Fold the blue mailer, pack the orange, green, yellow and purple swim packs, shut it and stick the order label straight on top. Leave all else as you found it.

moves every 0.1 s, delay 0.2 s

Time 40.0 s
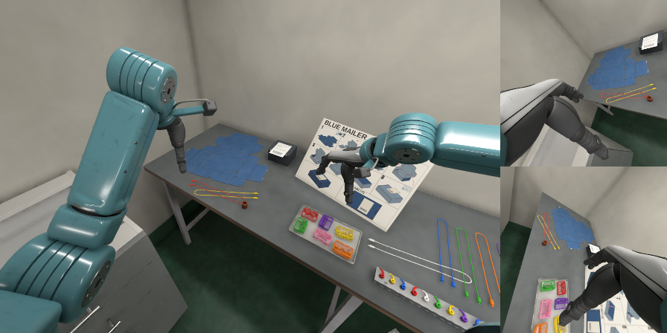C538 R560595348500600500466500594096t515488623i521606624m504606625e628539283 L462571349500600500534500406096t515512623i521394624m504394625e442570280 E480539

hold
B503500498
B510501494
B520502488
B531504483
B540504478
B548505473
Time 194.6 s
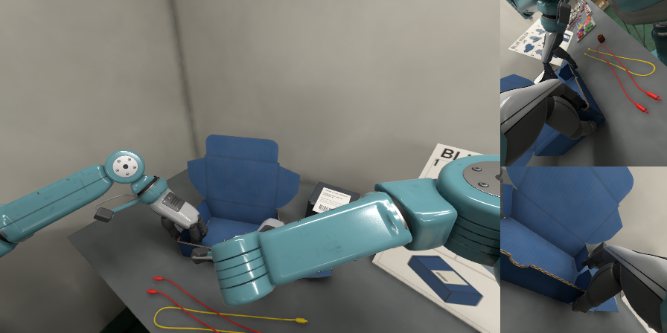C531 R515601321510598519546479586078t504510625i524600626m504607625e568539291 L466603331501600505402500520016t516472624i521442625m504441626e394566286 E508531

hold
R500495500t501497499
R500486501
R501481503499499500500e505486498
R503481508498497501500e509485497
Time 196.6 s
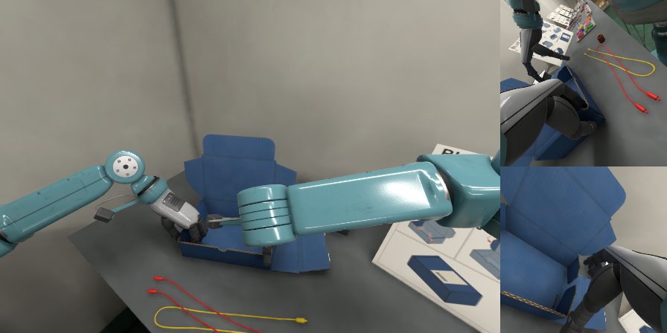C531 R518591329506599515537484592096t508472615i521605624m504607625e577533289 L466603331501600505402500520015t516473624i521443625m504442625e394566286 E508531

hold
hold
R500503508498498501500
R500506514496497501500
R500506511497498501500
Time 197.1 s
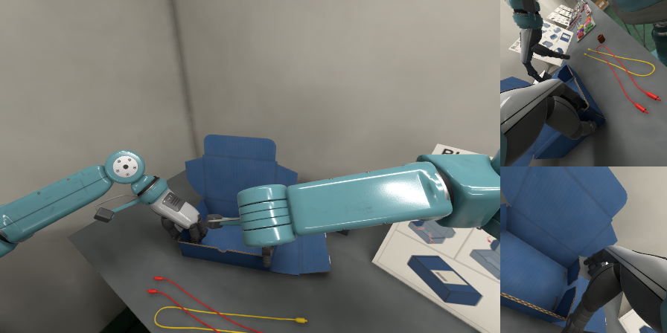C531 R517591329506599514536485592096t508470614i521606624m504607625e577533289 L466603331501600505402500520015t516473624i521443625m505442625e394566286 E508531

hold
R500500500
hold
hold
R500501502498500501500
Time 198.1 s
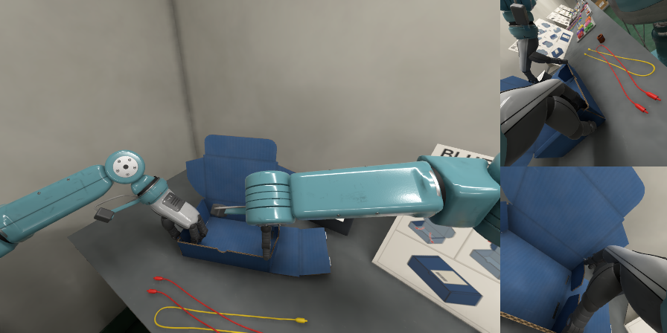C531 R517594333503600507535493593096t508470614i521606624m504607625e578535289 L466603331501600505402500520015t515473624i521443625m505442625e394566286 E508531

R499504499
R500504498t503499500
R500505496t505499500
R499506496t506499500
R499507495
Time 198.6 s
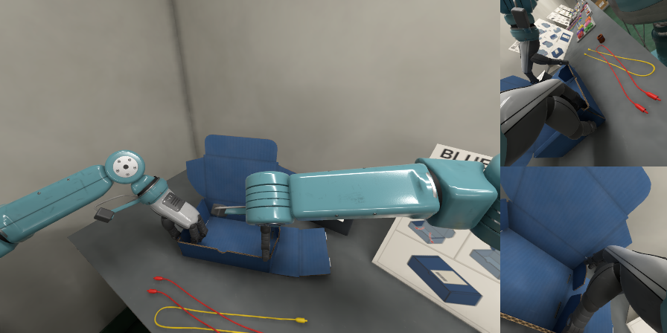C531 R517595333502600506536494593096t508470613i521606624m504607625e577536289 L466603331501600506402500520015t515473624i521443625m505442625e394566286 E508531

R499507496t502501501i500498501e497500501
R500507496501500499500t500501501i499495502
R500508497502500499500
R500509497503500499500
R500509498504500498500
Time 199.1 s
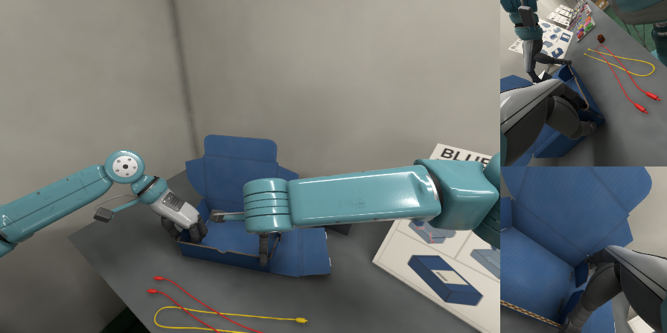C531 R517596331502600507535492593096t511469614i522610623m504607625e577536289 L466603331501600505402500520015t515473624i521443625m505442625e394566286 E508531

R500510499505501497500t497501500m500499501
R501511500505501497500t495501500i500490503
R502511501506500497500t493502500i500488504
R502512501506500497500t492502499i500487504
R502514501506500497500t491504499i500493502
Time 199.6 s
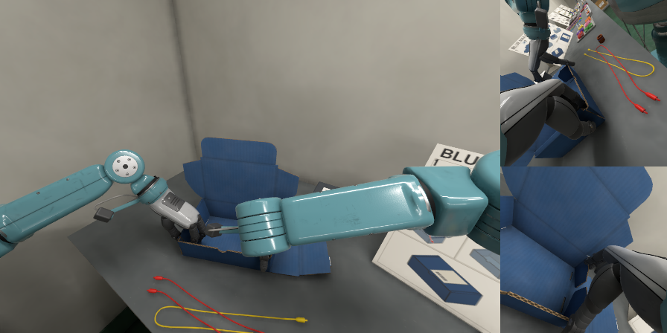C531 R516598331505599516535483592096t507470613i521606624m504606626e575537290 L466603331501600506402500520015t515472624i521443625m505442625e394566287 E508531

R501510502507500498500t497501500i500505499 Lt501496499m499502499
Rt507500502i500509497
R500500499t509500503i500510497
Rt513500502
Rt512499500i500507497
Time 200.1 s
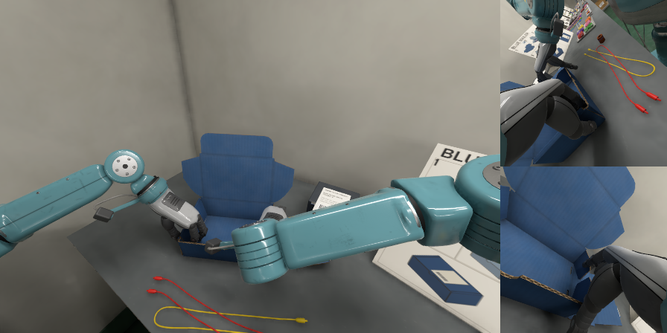C531 R517601331509597524534474590096t503472614i521599626m504606626e573539290 L466603331501600506402500520015t516473624i521443625m504443625e394566286 E508531

Rt510495497i500510496m501500499 L500500500t499496499m501500501
R500500499500501500500t503495496
R500500496500503499500t492496496i499507497m501499499
R500500492500506499500t491499499i499507497m502497500
R500500489500507500500t493502501i498507497m502495501
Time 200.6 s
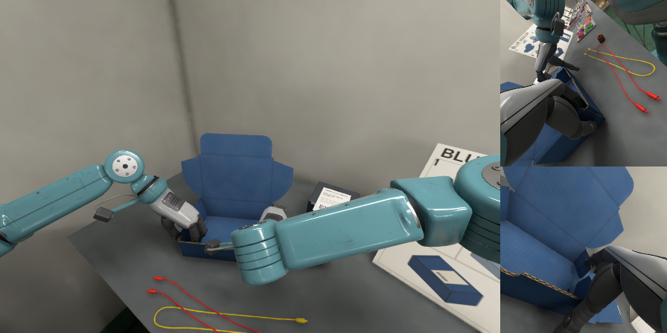C531 R517601330509597524535474590096t516468613i522606624m504608625e573539290 L466603331501600505402500520015t516473624i521443625m505443625e394566286 E508531

R500500492i497507497m502494502
Rt499502501i496507497m502493502
R500500500i495506497m502491502
R500500500i495506497m502491502 L500500500
R500500499i494506497
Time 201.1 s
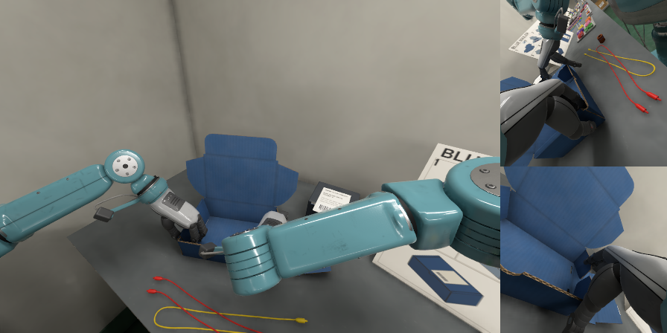C531 R516601327511597523541474588096t507469613i522606624m504607625e571540291 L466603331501600505402500520015t515472624i521443625m505443626e394566286 E508531

R500500498500502500500t500501501i494505498
R500500495500504500500t502502502i494500499m503494500
R499500491500506500500t503502502i495498500m503496499
R499500490500507500500t505503502i495500499m504498498
R499501491500506500500t505502501i496506497m504502498
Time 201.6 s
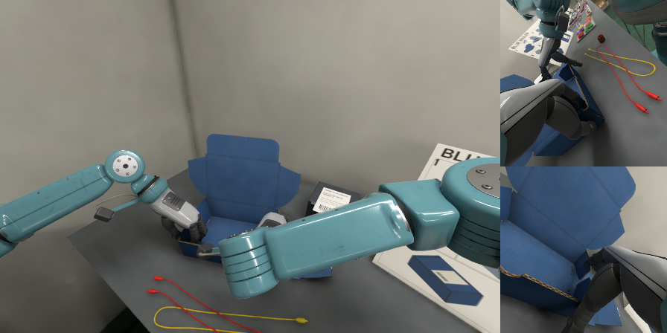C531 R516601325511597523543474586096t508471614i521603625m504604626e570540291 L466603331501600505402500520015t515472624i521443625m505442626e394566286 E508531

R499497494500504500500t504499500i496511496m505506499e494497500
R499492497t500499500i497509496m505508499e496489499
R500488499499501500500t499497499i501504499m500501502e499485499
R501487500t499497498i501502499m499497503e501486499
R502486502496500502500t499496497m498492503e507486498
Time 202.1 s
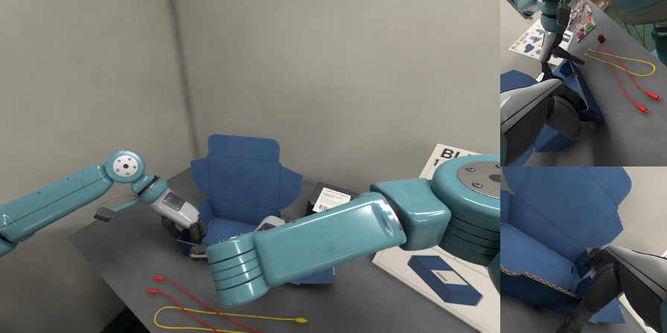C531 R516600322513597523549474583096t513472616i521606624m505609624e567539291 L466603331501600505402500520015t514472624i521444625m505442626e394566286 E508531

R503485505494499503500i499503499m498491502
R505485508491497505500i498501500m499491500
R507485511488496506500i497497501m501496499
R506488509491497505500i496499500m503500497
Ri495501499m506504496
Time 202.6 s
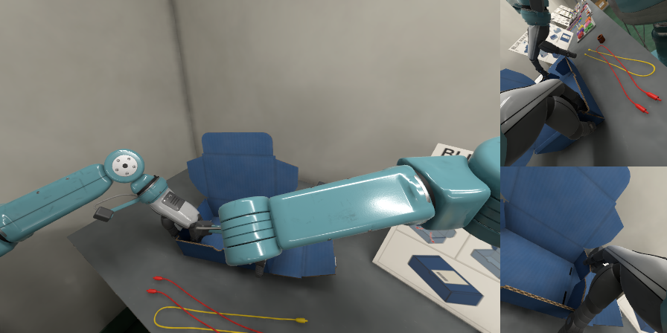C531 R517592324507599512548486587096t511470614i522603625m502602627e571533290 L466602331501600506402500520015t514473624i521444625m505442626e394566286 E508531

Ri494503498m508507496
Ri495503499m508507498 Lt502496499i500502499m500501499
Ri496500500m506504501
Ri498497501m502495504
Ri501502499m498493505
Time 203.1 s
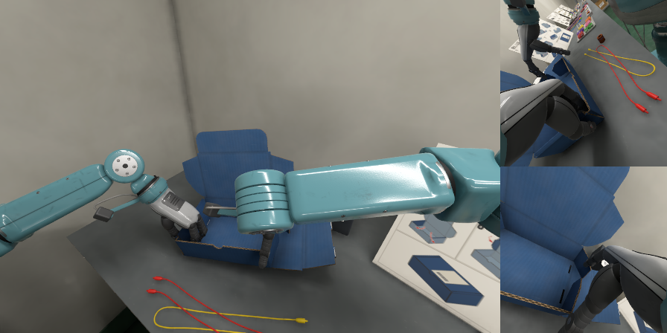C531 R518590325503600507546493588096t511470614i519601625m508612622e576532289 L466603331501600505402500520015t515473624i521444625m505443625e394566286 E508531

Ri504507498m493491505
Ri507511497m491488504
Ri507508498m492486501
Ri505506498m495493499
Ri499504499m501503497
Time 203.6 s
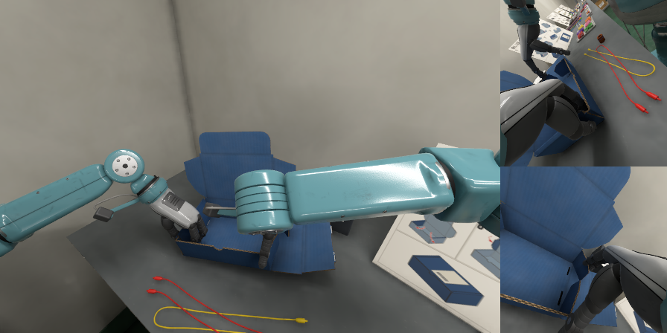C531 R518590325503600507546493588096t511470614i524604625m500603628e576532289 L466603331501600505402500520015t516473624i521444625m505443625e394566286 E508531

Ri496500500m505508498
Ri495498500m506507498
Ri497498501m504504499
hold
R500500501499500500500
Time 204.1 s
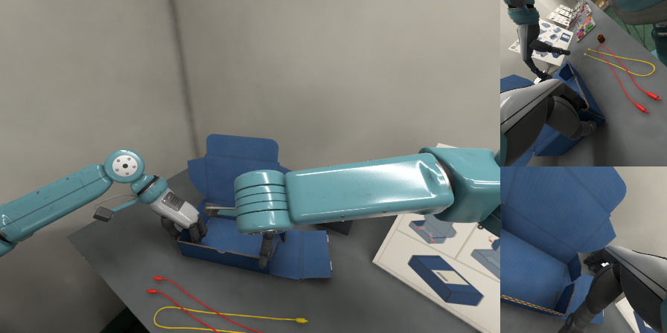C531 R518590325503600507546492588096t511470614i523607624m502604626e576532289 L466603331501600505402500520015t516473624i521443625m505442625e394566286 E508531

R500502506498501501500m500501500
R501505511498501501500
R502506513498501501500
R501505512498501501500
R500503507
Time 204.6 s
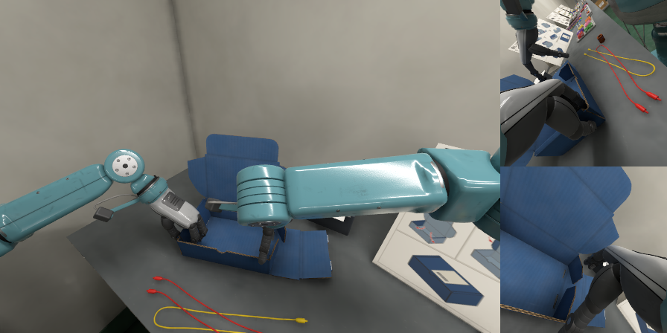C531 R518591328503600504547495588096t511470614i521606624m504606625e576533289 L466603331501600505402500520015t516473624i521443625m505442625e394566286 E508531

hold
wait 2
R499501500
R499502500
R498503500
R499503501
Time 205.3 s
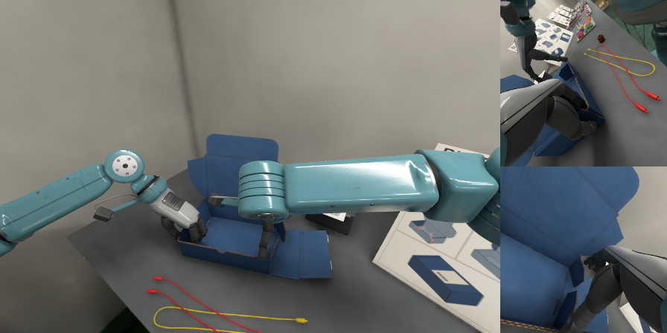C531 R518592330502600503548497588096t511470614i521606624m504606625e575534289 L466603331501600505402500520015t516473624i521443625m505442625e394566286 E508531

R499503501501500500500
R500503500
R500503499
R500503500
hold
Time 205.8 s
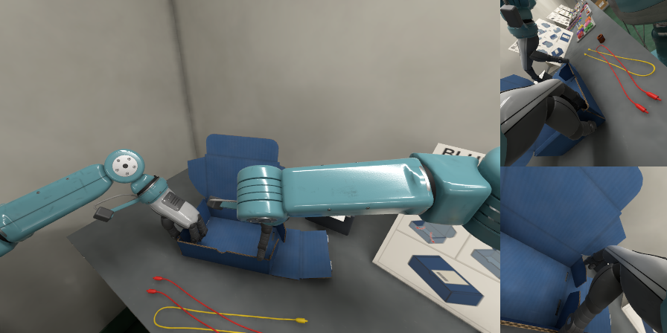C531 R518593331502600504548496588096t511470614i521606624m504606625e575535289 L466603331501600505402500520015t516473624i521443625m505442625e394566286 E508531

hold
Ri500498501
Ri499496501 Lt499496500
Ri499494502
R500501499
R500503498499500500500i500502499 Lt500494499i499504499
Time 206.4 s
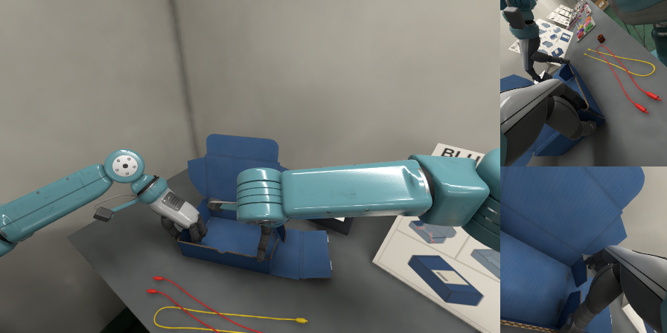C531 R518594331502600504548496588096t511470614i521605625m504606625e575536290 L466603331501600505402500520015t516473624i521443625m505442625e394566286 E508531

R500504498i501507497
R500504498i501511496
R499505498i502510496
R499506498i502509497m501498501
R500506498i501506497m501495502
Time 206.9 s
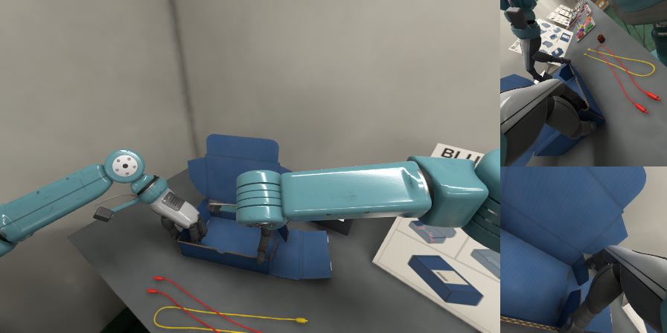C531 R517595330502600504548496588096t511470614i521605625m504608625e575536290 L466603331501600506402500520015t515473624i520443625m505442625e394566286 E508531

R500506498i501503498m502492502e499500500
R500507498499500500500i500499501m502488503
R500508498500500499500i498493503m502486502
R501509498501501499500i496493503m501487501
R501510498502501499500i495493503m501490500
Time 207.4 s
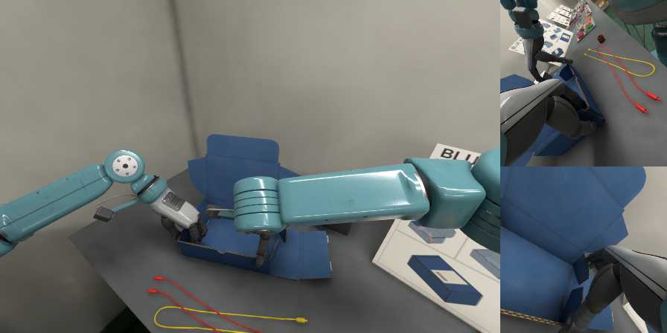C531 R517596329503600505548494588096t511470614i523611622m504608625e574536290 L466603331501600506402500520014t515472624i520443625m505442625e394566286 E508531

R501510498502501498500t498500500i493492502m500493499
R501511498502501497500t497501500i492489503m500497499
R501511498503501497500t496501500i491489503m500502499
R502512499503501497500m502508499
R503511500502501498500t500501501i495496501m503511499
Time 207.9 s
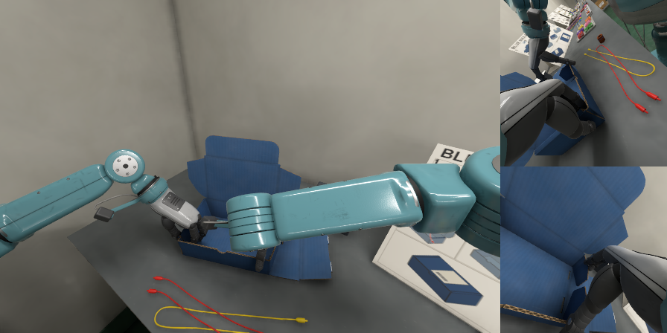C531 R516597329507599514547485587096t509469613i521605624m503601625e572536290 L466603331501600506402500520014t514472624i520444625m505442625e394566287 E508531

Ri501500500m504510499
Rt499503501i507504499
Rt511498500i508505499m499494501
Ri510506498
Rt514497500i510505498m497489502
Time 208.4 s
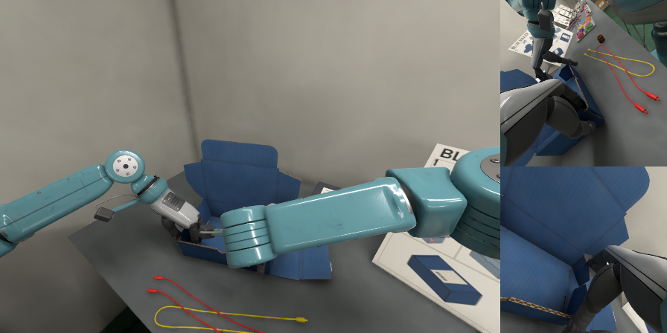C531 R517598329509598517547480586096t506471614i517603625m507614624e570537291 L466603331501600506402500520014t514472624i520444625m505442625e394566287 E508531

Rt510499500i508502499m497486502
Rt509499499i502499500m498486501
Rt511499498i495495502m500491501
hold
hold
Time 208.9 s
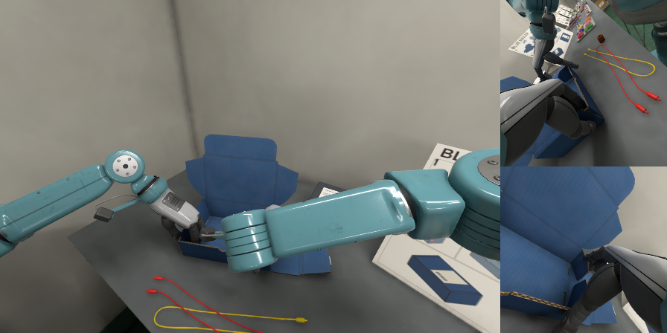C531 R517599329510598519547479586096t520469614i529612622m502599626e570537291 L466603331501600506402500520014t515472624i520444625m505443625e394566287 E508531

Rt490501501i496494503m505516498
Rt490500501m507518497 Lt502495499
Rt490500500m510517496 L500502500t502490497i500508497m500503499
Rt490501500m507512496 L500504501t503479493i500515494m500506498
Rt489502500m502502499 L500507501t504469487i499521490m500510496
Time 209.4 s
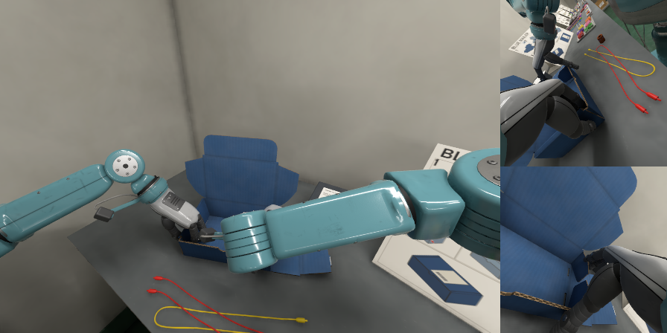C531 R517599329510598520547478586096t519469614i526611622m505610625e570537291 L466603331501600506402500520013t515471624i520444625m505443625e394566287 E508531

Rt492503501m497494501 L501508501i499520490
Rt492502500m497493502 L501509500t503471487i498520490m500508497
Rt494501500m499497501 L502511500t503472488
Rt496500499m501501499 L502513501
R500501501500500500500t499498498i498492503m501502499 L500501501t503473489i499518492m500508496
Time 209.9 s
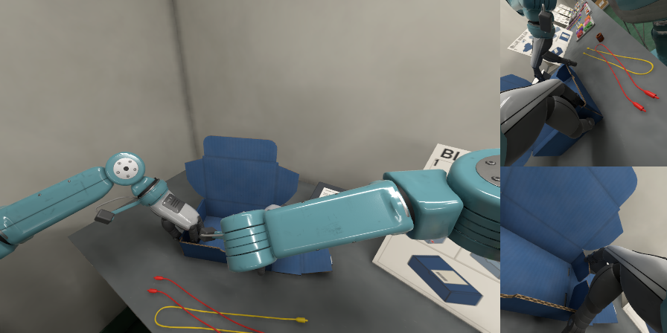C531 R517599329510598519547478585096t506471614i525612622m508615623e570537291 L466604331501600506402500520003t516466622i520448624m504447624e394566286 E508531

Rt500495496
R501501501t504496498i498494502m499497501 L501502501500500500500
Rt504497499i498496502
Rt502498499
Rt504499500i498496501
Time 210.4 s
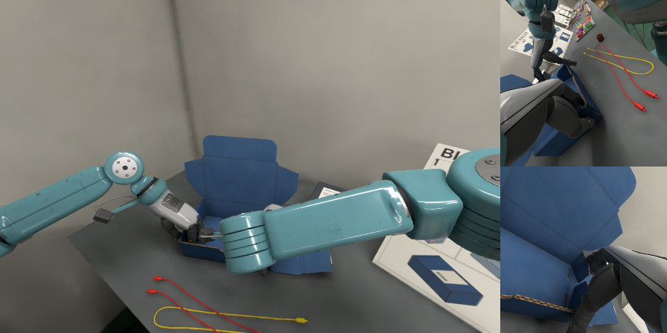C531 R517599329511597520547477585096t503470612i524609623m508616622e570537291 L466604331501600506402500520003t516466623i522448625m503448624e394566286 E508531

Rt509501501i498496501m500499500
Rt506503503i497496501 L501503500
Rt498504503 L502504500500500499500
Rt490506503m499499500 L502506500
Rt488505501 L501509500
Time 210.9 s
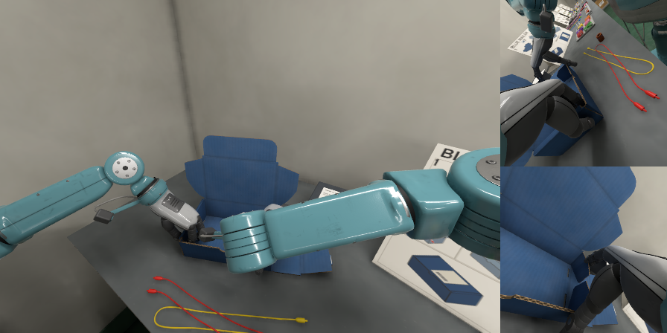C531 R517599329510597520547477585096t512468613i522610622m507614623e570537291 L466604331501600506402500519003t516466623i522448625m503448624e394566286 E508531

L501512500t503472488i497518490
Rt494494495 L501514500
Rt497493495i498496501
Rt499494496
Rt500497498
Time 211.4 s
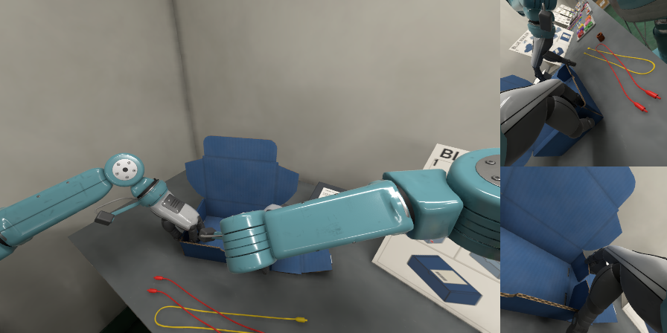C531 R517599329510597520547477585096t499476616i521609622m506613623e570537291 L466604332502600507402501519003t516467623i521449624m503448624e394567286 E508531

R500501502500500500500i498495501 L500501502500500500500
Rt501500500m500499500
Rt500501500i498496501
Rm500499500
hold
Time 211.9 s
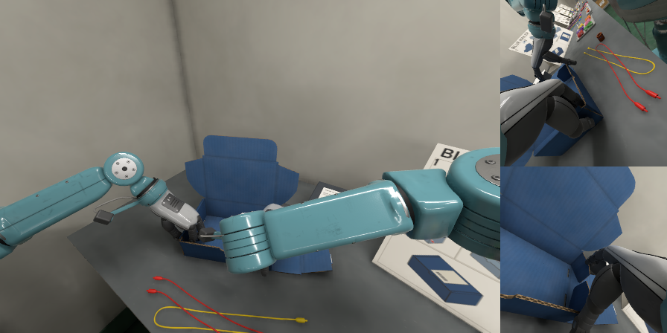C531 R517598329511597521547477585096t499471612i519608622m506613623e570537291 L466604331502600507402500519003t515466623i521449624m503448624e394566286 E508531

Ri499497501
Rm500499500
Rt500499500
hold
Rm500499500 L501503500499500500500
hold
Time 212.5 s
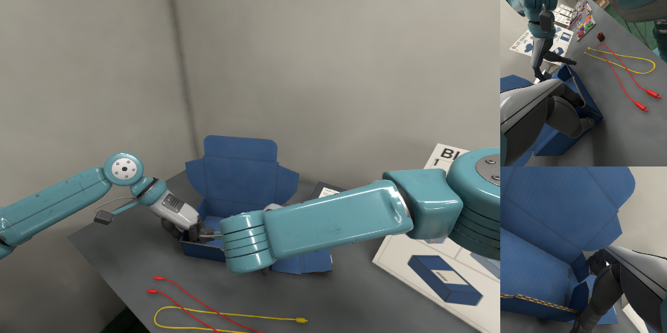C531 R517598329511597521547477585096t499472612i518607622m506612622e570537291 L466604331502600507402501519003t515466623i521449624m503448624e394567286 E508531

L501504499499501501500
Rm500499500 L501504499499501501500
hold
hold
L501505499
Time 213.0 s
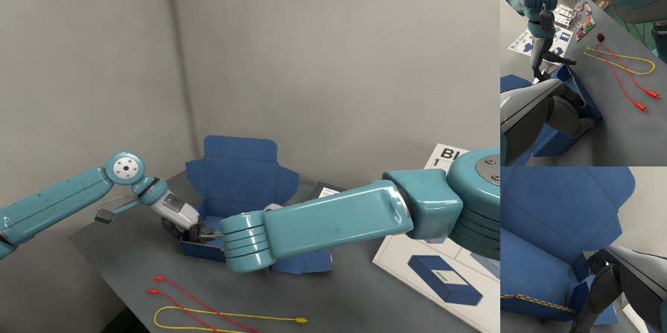C531 R517598329511597521547477585096t499471612i518607622m505612622e570537291 L466604331501600506402500520003t515467623i521449624m503448624e394567286 E508531

L501507499
Rm499499500 L501509499
R500498499t517521512i503498502m499495503
R500490498t517527512i503493503m499489503 L501508500
R499484498499498500500t513524509i503490502m500489502
R498483497498496500500t505501501i501491501m500489501 L500508499500500500500
R496485495498492499500t502490497i500490500m500488500
R494488493497489499500t501489496i500488500m500488500
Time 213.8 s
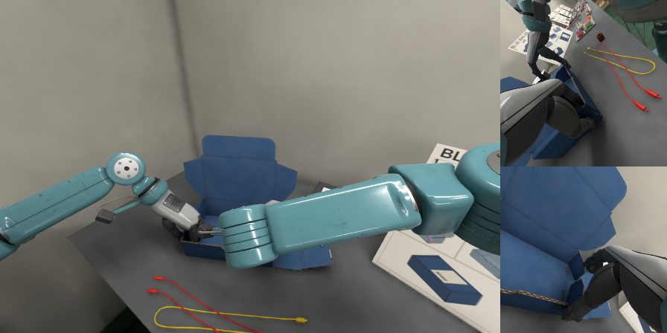C531 R517594328510597520545478586090t514495624i521598625m504601625e570535290 L466604332501600506402500520003t515467623i521449624m503449624e394567286 E508531

R493490492496486498500t500494497i500488500m500488500
R492491491495483498500i500488500m500488500e509488496
R491492490495482498500t500500501i501500500m499500500 L500507499499502500500
R491492489495481498500t500510504i500496500m500499500 L500507499499504500500
R491493489495481498500t500502501m500498500 L500507500499506500500
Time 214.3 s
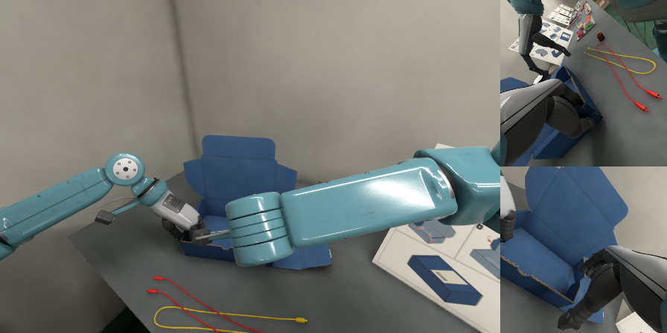C531 R513588324509598516522482596084t515483620i521581625m504582625e574530289 L466604331502600507402500519003t515466623i521449624m503449624e394567286 E508531

R491492490495481498500t500505502i500495500m500495500 L500507499499507500500
R490493490495481498500t500507501i500497500m500495500 L500507499500507500500
R490495490496481498500t500510502i500498500m500496500 L500507499500506501500
R489498490497481498500t500509501e506495497 L500508500499505501500t502472488m501505497
R489501490498481497500t500510500e504496498 L500509500497503501500
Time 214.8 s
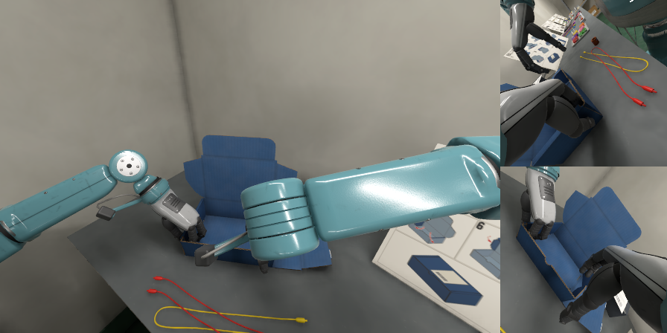C531 R508584317508599510488491599071t515492624i521578625m504579625e580527287 L466604331503600507404501529003t516466623i521448624m503449623e396567287 E508531

R489503491499481497500t500511500 L500510500496502501500
R488504492499481497500t500511500 L500511500496501502500
R487505492499480498500t500512500 L500512500496500502500
R487506492500480498500t500507500i500495500m500497500 L500513500495500502500
R488507492500481498500t501518498i500487498m500493499 L500514500495501501500
